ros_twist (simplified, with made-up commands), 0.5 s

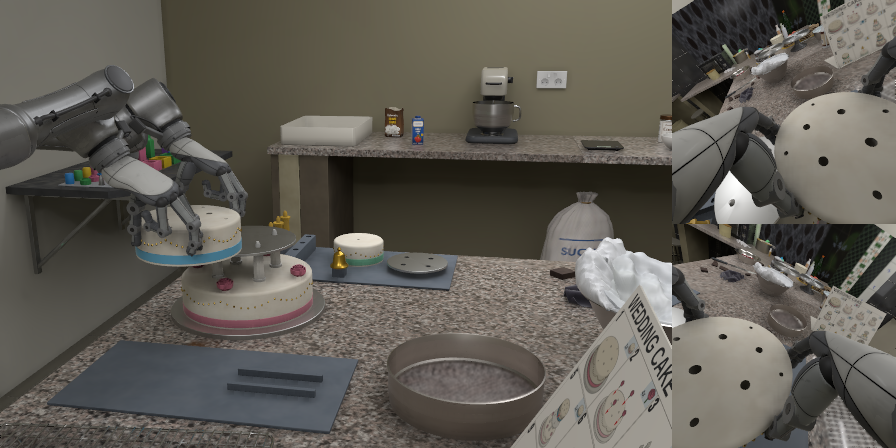R 634 -95 218, 5 16 -98, 91 -41 -2, 90, tips 10 -3 134, 25 104 135, 7 104 135, -11 44 71. L 678 60 217, -4 -17 -99, -99 14 2, 92, tips 10 4 134, 24 -106 135, 7 -101 135, -11 -43 68. Base. Camera 874 -1222 547, 3 96 -26, 100 -4 -1

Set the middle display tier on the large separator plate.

right_twist: {linear: {x: 0.062, y: 0.135, z: 0.020}, angular: {x: 0.00, y: 0.00, z: -0.03}}
right_gripper: {position: 0.075}
right_thumb: {thumb_x: 0.000, thumb_y: 0.002, thumb_z: -0.001}
right_index: {index_x: 0.000, index_y: 0.000, index_z: 0.000}
right_middle: {middle_x: 0.000, middle_y: 0.000, middle_z: 0.000}
right_ring: {ring_x: 0.000, ring_y: 0.000, ring_z: 0.000}
left_twist: {linear: {x: 0.067, y: 0.134, z: 0.021}, angular: {x: -0.01, y: 0.00, z: -0.05}}
left_gripper: {position: 0.076}
left_thumb: {thumb_x: 0.000, thumb_y: -0.009, thumb_z: 0.001}
left_index: {index_x: 0.000, index_y: 0.002, index_z: 0.001}
left_middle: {middle_x: 0.000, middle_y: 0.002, middle_z: 0.000}
left_ring: {ring_x: 0.000, ring_y: -0.002, ring_z: -0.008}
cmd_vel: {linear: {x: 0.000, y: 0.000}, angular: {z: 0.000}}
